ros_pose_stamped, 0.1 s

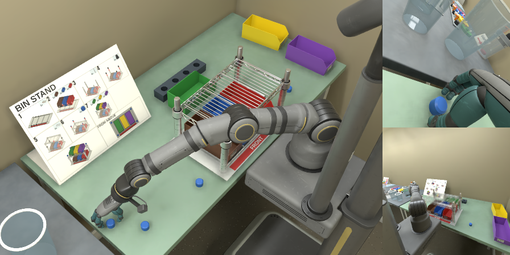R 394 570 19, 0 0 -100, 50 87 0, 40, tips 13 13 104, 17 65 105, 4 65 105. Base. Camera -201 884 1146, 44 -51 -74, -75 -66 1
pose: {position: {x: 0.3937, y: 0.5696, z: 0.0186}, orientation: {x: -0.259, y: -0.966, z: 0.002, w: 0.000}}
gripper: {position: 0.0400}
thumb: {thumb_x: 0.0130, thumb_y: 0.0126, thumb_z: 0.1043}
index: {index_x: 0.0173, index_y: 0.0651, index_z: 0.1052}
middle: {middle_x: 0.0036, middle_y: 0.0653, middle_z: 0.1053}
base: {forward: 0.0000, left: 0.0000, turn_left: 0.000}

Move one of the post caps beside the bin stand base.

pose: {position: {x: 0.3934, y: 0.5695, z: 0.0186}, orientation: {x: -0.259, y: -0.966, z: 0.002, w: 0.000}}
gripper: {position: 0.0316}
thumb: {thumb_x: 0.0129, thumb_y: 0.0167, thumb_z: 0.1043}
index: {index_x: 0.0173, index_y: 0.0601, index_z: 0.1052}
middle: {middle_x: 0.0036, middle_y: 0.0603, middle_z: 0.1053}
